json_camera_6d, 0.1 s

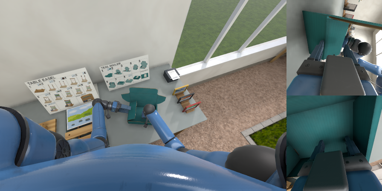R 39 184 902, 1 41 91, 100 6 -3, 70. L -117 110 839, 93 24 28, 36 -45 -82, 66. Base. Camera 887, 0 -51 -86
{"right": {"position": [0.039, 0.184, 0.902], "rotation": [0.069, -0.909, 0.412, 0.998, 0.060, -0.034], "gripper": 0.070}, "left": {"position": [-0.117, 0.110, 0.839], "rotation": [0.070, -0.864, 0.499, 0.358, -0.446, -0.820], "gripper": 0.066}, "base": [0.000, 0.000, 0.000]}

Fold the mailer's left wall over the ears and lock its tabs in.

{"right": {"position": [0.038, 0.188, 0.908], "rotation": [0.068, -0.909, 0.411, 0.998, 0.062, -0.028], "gripper": 0.070}, "left": {"position": [-0.116, 0.112, 0.844], "rotation": [0.070, -0.860, 0.505, 0.438, -0.428, -0.790], "gripper": 0.050}, "base": [0.000, 0.000, 0.000]}
